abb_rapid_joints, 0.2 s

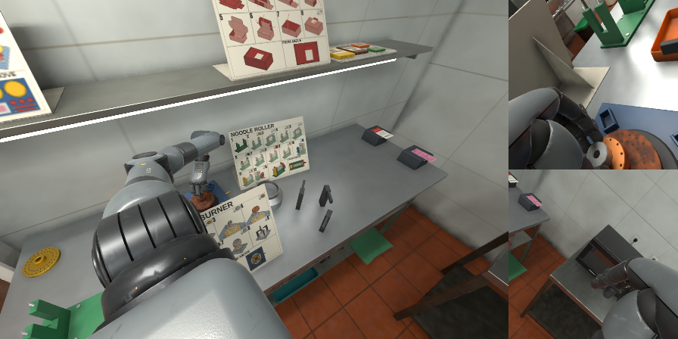R joints 45 99 -13 100 -85 83 -159, 511 -330 586, 0 0 -100, 100 0 0, 96, tips 17 -13 122, 29 106 123, 6 107 125, -18 107 121. L joints -2 68 -6 55 88 -107 -161, 232 666 121, -1 0 -100, 62 79 0, 24, tips 17 -26 123, 25 -67 125, 6 -66 124, -13 -40 67. Torso joints 858. Base. Head 54 43. Camera 98 68 768, 43 60 -68, 81 -58 0
T_ROB_R: MoveAbsJ [45.3,99.3,-13.3,100.0,-85.3,82.7,-159.1], vmax, fine, tool0;
T_ROB_R: g_MoveTo 96.0;
T_ROB_R: Set_thumb [16.8,-12.7,121.9];
T_ROB_R: Set_index [29.1,106.0,123.5];
T_ROB_R: Set_middle [5.6,107.0,124.6];
T_ROB_R: Set_ring [-18.0,106.8,121.1];
T_ROB_L: MoveAbsJ [-2.3,68.4,-5.5,55.3,87.6,-107.0,-160.5], vmax, fine, tool0;
T_ROB_L: g_MoveTo 24.4;
T_ROB_L: Set_thumb [17.1,-25.9,123.3];
T_ROB_L: Set_index [25.4,-67.2,124.6];
T_ROB_L: Set_middle [5.6,-66.5,124.3];
T_ROB_L: Set_ring [-13.1,-40.3,66.5];
Set_torso [857.6];
Set_base [0.0,0.0,0.0];
Set_head [54.5,42.9];

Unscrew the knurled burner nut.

T_ROB_R: MoveAbsJ [45.4,99.2,-13.3,100.0,-85.4,82.8,-159.1], vmax, fine, tool0;
T_ROB_L: MoveAbsJ [-2.9,67.6,-1.7,52.3,90.7,-106.1,-152.6], vmax, fine, tool0;
T_ROB_L: g_MoveTo 21.4;
T_ROB_L: Set_thumb [17.1,-26.3,123.3];
T_ROB_L: Set_index [25.4,-68.2,124.6];
T_ROB_L: Set_middle [5.6,-63.7,124.3];
T_ROB_L: Set_ring [-13.3,-40.1,65.9];
